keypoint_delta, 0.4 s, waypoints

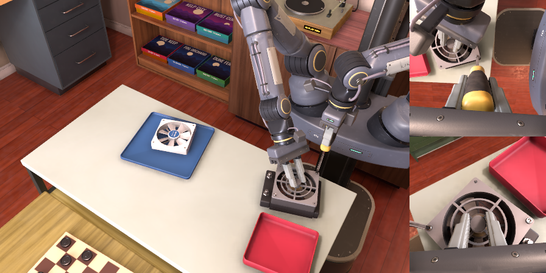R 270 881 681, 32 77 -56, -87 0 -50, 24. L 339 739 720, 0 100 1, 59 -1 81, 31. Base. Camera 963, 0 72 70, 100 0 0

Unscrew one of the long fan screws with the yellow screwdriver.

R500501500489501494513501508 L498502501461501494540501506 B500500500
